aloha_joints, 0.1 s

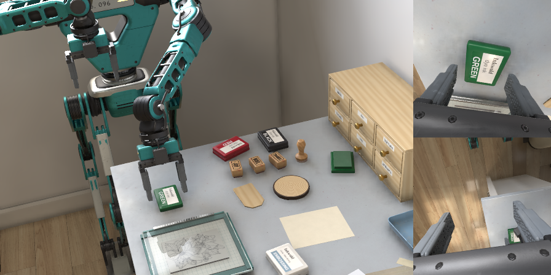R joints 106 31 -86 108 -73 97 -101, 384 -83 237, 0 0 -100, 0 100 0, 94. L joints 89 -3 -117 42 93 -56 50, 653 19 30, 38 0 -93, 0 100 0, 76. Torso joints 119. Camera 1862 -111 957, -82 17 -54, 26 96 -10
[1.549, -0.054, -2.049, 0.725, 1.617, -0.972, 0.867, 0.81, 1.848, 0.542, -1.497, 1.893, -1.275, 1.697, -1.762, 1.00, 0.119]

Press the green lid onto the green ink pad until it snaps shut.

[1.522, -0.069, -2.045, 0.683, 1.613, -0.962, 0.846, 0.81, 1.848, 0.542, -1.497, 1.893, -1.275, 1.697, -1.762, 1.00, 0.119]
